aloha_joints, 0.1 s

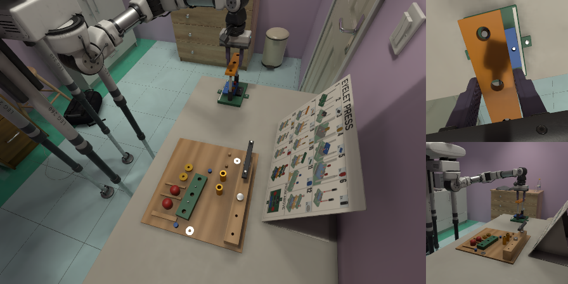R joints -74 98 82 92 82 97 74, 724 247 172, 1 0 -100, -100 5 -1, 40. Torso joints 610. Base. Camera 852 -489 639, -19 56 -81, 97 26 -5
[-1.285, 1.710, 1.439, 1.601, 1.426, 1.688, 1.291, 0.36, 0.610, 0.000, 0.000, 0.000]

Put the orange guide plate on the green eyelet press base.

[-1.291, 1.695, 1.453, 1.613, 1.441, 1.672, 1.288, 0.26, 0.610, 0.000, 0.000, 0.000]
